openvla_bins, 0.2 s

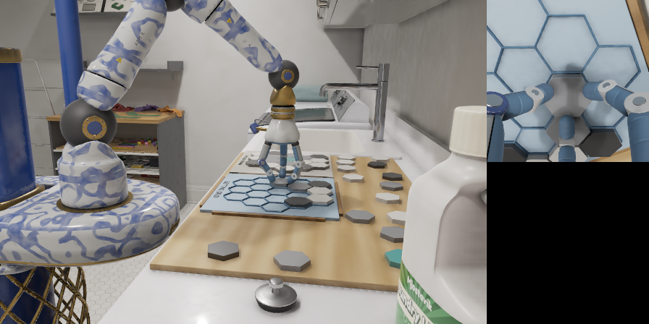R 98 36 1033, 0 97 24, 94 -8 32, 37, tips 0 -25 145, 23 13 146, -24 13 146. Base. Camera 328, 0 -97 -24

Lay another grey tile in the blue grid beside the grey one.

128 128 128 128 128 128 88 128 121 130 138 133 130 119 133 130 128 128 128
